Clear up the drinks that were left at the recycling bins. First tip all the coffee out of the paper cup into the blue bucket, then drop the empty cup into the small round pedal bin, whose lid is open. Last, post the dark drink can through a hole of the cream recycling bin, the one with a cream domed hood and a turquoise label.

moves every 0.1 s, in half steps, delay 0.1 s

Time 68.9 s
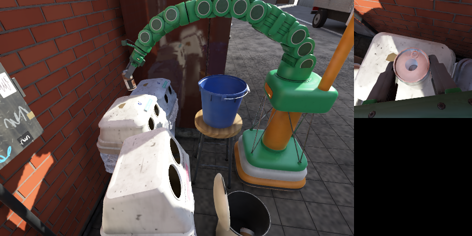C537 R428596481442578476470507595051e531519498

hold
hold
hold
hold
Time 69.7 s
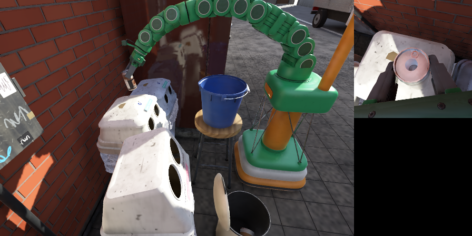C537 R430596480442578476464502593051e532517498

R537504474530462507500
R543504471535456510500
R544498469537452511500
R548500467538450509500
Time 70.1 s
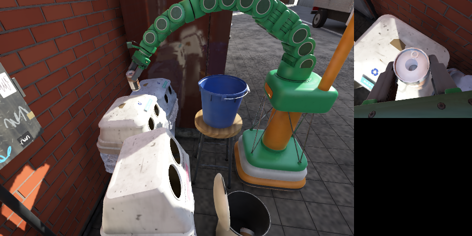C537 R439596473443579477437477574051e537511493

R546502466539450512500
R545504467537452511500
R545502467538450509500
R546502466537450511500
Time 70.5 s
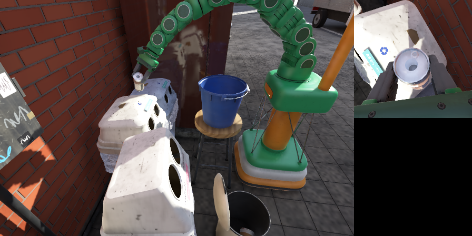C537 R448597467444580479420456541051e542507488

R548508467537450511500
R546506466536448508500
R546504466536450508500
R548506467535450510500
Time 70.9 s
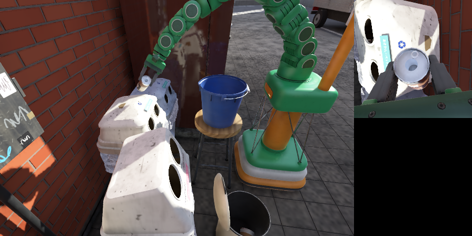C537 R460598458446582480418443488051e550501480

R548508467535448510500
R548512467536448508500
R547510464535448507500
R546506466534448509500
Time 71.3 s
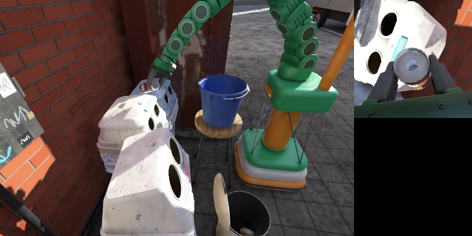C537 R470600451448583481437447443051e555499475

R545508467534448509500
R545512467532452508500
R540512472528456506500
R530508478520468504500
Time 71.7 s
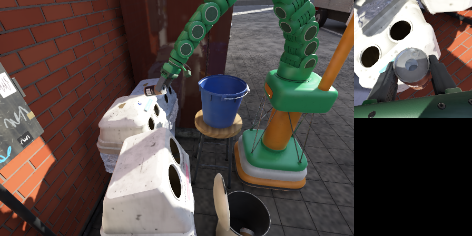C537 R479602444449584481464459416051e559497471

R521504486514478503500
R511502492
R504502497503498499500
R500500500
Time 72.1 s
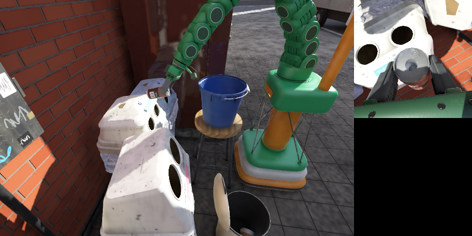C537 R483603442450584482478467408051e562497468

hold
hold
hold
hold
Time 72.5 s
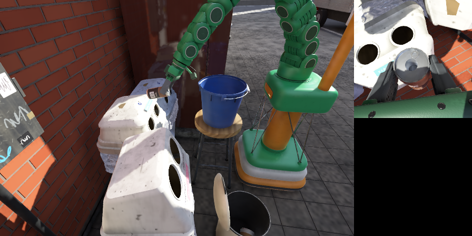C537 R483603442450585482477467408051e562497468

hold
hold
hold
hold
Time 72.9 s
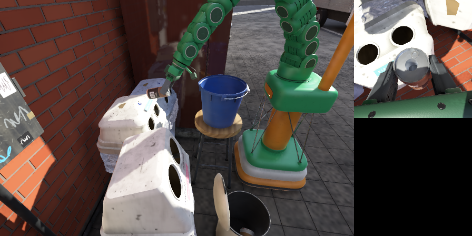C537 R483603442450585482477467408051e562497468

hold
hold
hold
hold
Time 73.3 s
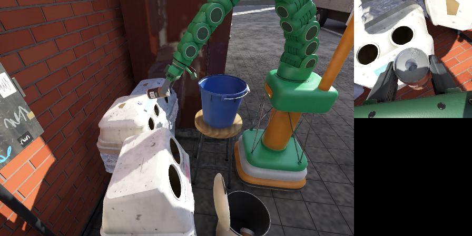C537 R483603442450585482477467408051e562497468

hold
hold
hold
hold
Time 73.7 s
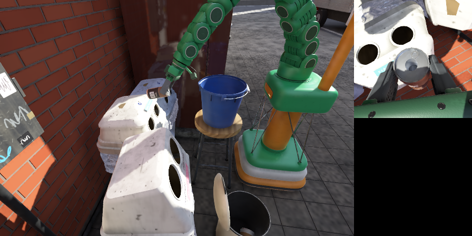C537 R483603442450585482477467408051e562497468

hold
hold
hold
hold
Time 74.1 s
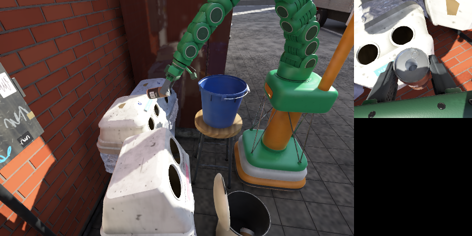C537 R483603442450585482477467408051e562497468

hold
hold
hold
hold
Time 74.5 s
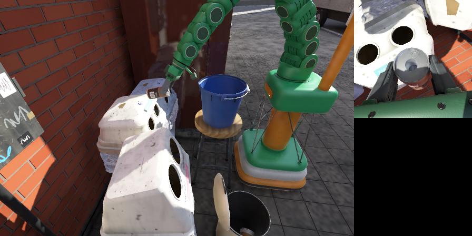C537 R483603442450585482477467408051e562497468

hold
hold
hold
hold
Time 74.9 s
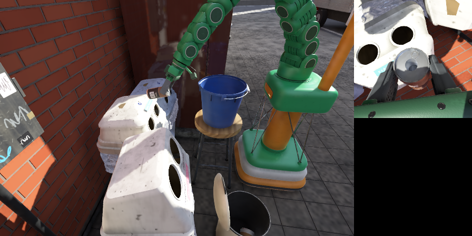C537 R483603442450585482477467408051e562497468

hold
hold
hold
hold
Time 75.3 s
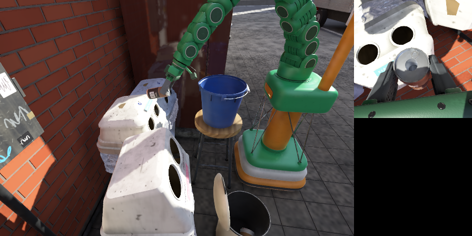C537 R483603442450585482477467408051e562497468

hold
hold
hold
hold
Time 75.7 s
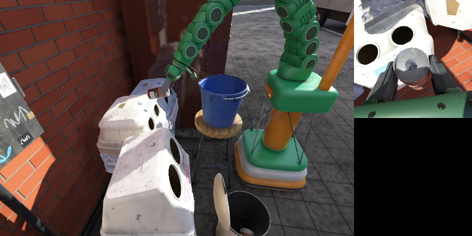C537 R483603442450585482477467408051e562497468

hold
hold
hold
hold
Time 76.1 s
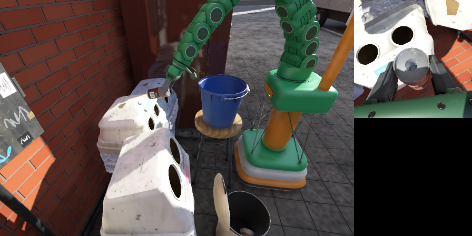C537 R483603442450585482477467408051e562497468

R504514497
R507534495498498499500
R512556491499498497500
R516574491499498497500
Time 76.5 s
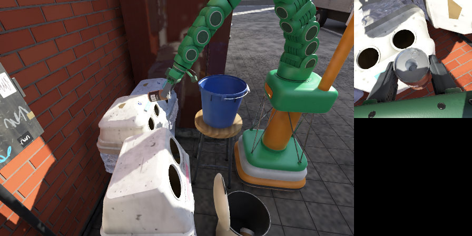C537 R484608441450585481478467408051e560499468

R520588488498498495500
R521596486498498495500
R519596485497498496500
R515594485497498496500
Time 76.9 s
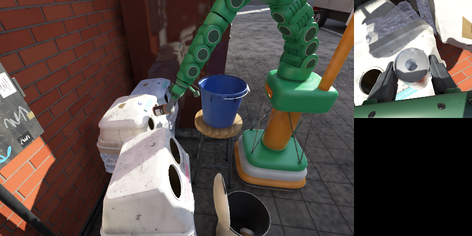C537 R489631437454587480478467408051e553515465

R488576493
R459558501
R452538506500500500500
R453520507
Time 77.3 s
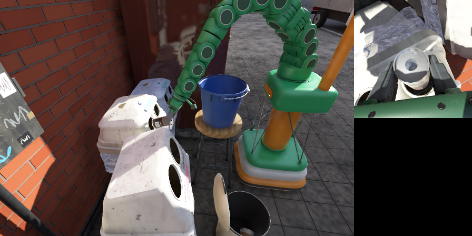C537 R484645437456587479478467408051e547526465

R456512506
R462512507
R459508505
R457508504e491534504
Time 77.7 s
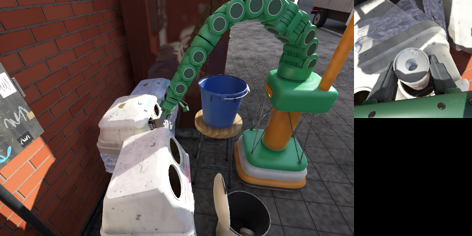C537 R473648438455587479478466408051e541535467

R466512504
R471510507500502500517
R485506503
hold
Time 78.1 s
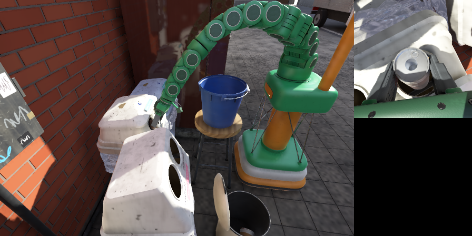C537 R467650439456587479477466409067e540540467

hold
hold
hold
hold
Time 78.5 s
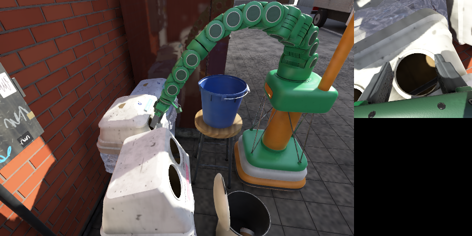C537 R467650439456587479477466409068e540540467

R513496498
R530490496
R549480493
R567472490500498500526
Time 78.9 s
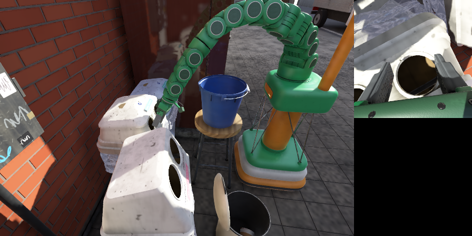C537 R473647438455587479477466409068e542535467

R570450492
R563432493
R553428494
R535428494
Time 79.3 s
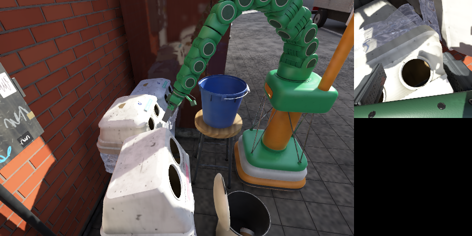C537 R486636437455587479478466408094e549522466

R525444495
R514460496
R506480497
hold
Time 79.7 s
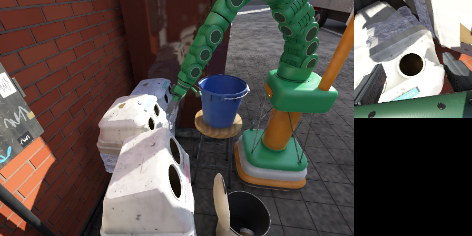C537 R490625436455587479478466408094e556511467

R500498500
hold
hold
hold
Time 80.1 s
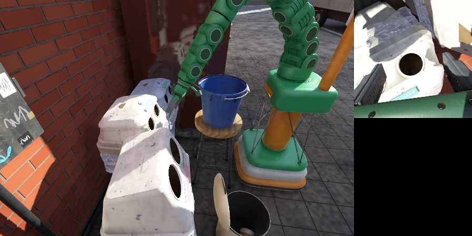C537 R491625436456587479478466408094e556510467

hold
hold
hold
hold
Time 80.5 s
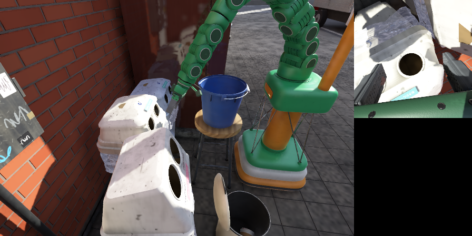C537 R491625436456587479478466408094e556510467

hold
hold
hold
hold
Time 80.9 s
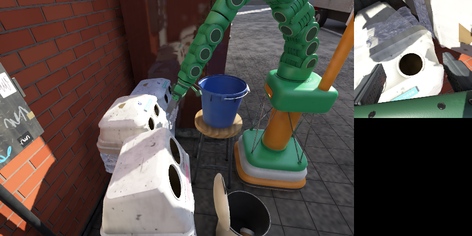C537 R491625436456587479478466408094e556510467

hold
hold
hold
hold
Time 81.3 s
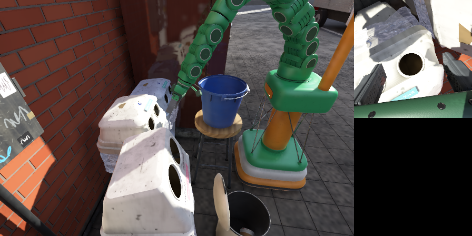C537 R491625436456587479478466408094e556510467

hold
hold
hold
hold
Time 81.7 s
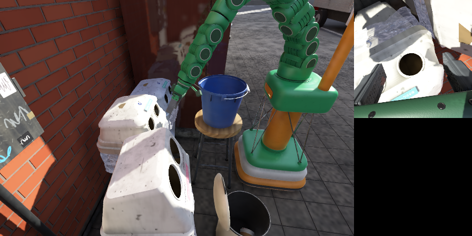C537 R491625436456587479478466408094e556510467

done
